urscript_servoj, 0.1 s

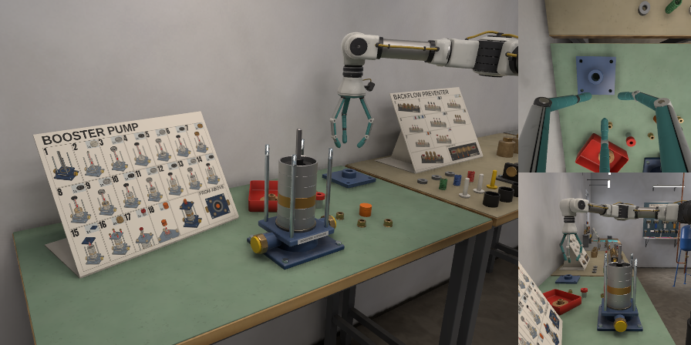R joints 96 33 -88 79 91 -93 -99, 700 -200 142, -1 1 -100, -82 57 1, 59, tips 0 -36 199, 31 18 199, -31 18 199. Torso joints 316. Camera -149 811 458, 75 -58 -31, -61 -79 1
servoj([1.6677, 0.5749, -1.5382, 1.3755, 1.5915, -1.6263, -1.7310])
rq_move(169)
set_thumb([0.000, -0.036, 0.199])
set_index([0.031, 0.018, 0.199])
set_middle([-0.031, 0.018, 0.199])
set_torso([0.316])

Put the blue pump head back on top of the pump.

servoj([1.6004, 0.5791, -1.5542, 1.2764, 1.5407, -1.5590, -1.8355])
